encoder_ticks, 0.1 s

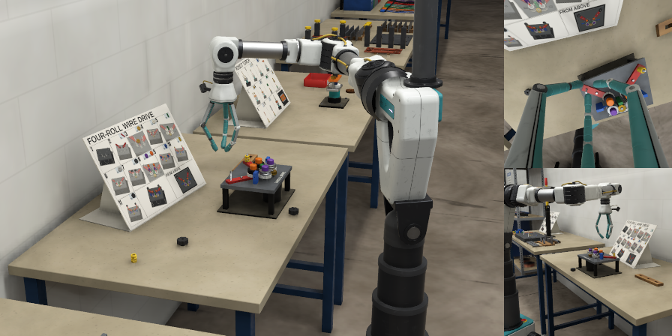R joints 73 90 -66 96 -90 93 -9, 423 -521 195, 4 1 -100, -97 -25 -4, 24, tips 0 -19 200, 16 9 200, -16 9 199. Torso joints 367. Base. Camera 545 1627 927, -9 -93 -35, -99 10 -1
2880,3070,1293,3137,1028,3103,1951,24,0,-19,200,16,9,200,-16,9,199,367,0,0,2048

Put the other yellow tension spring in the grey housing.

2889,2979,1294,3136,1001,3118,1999,24,0,-18,200,16,9,200,-16,9,199,367,0,0,2048
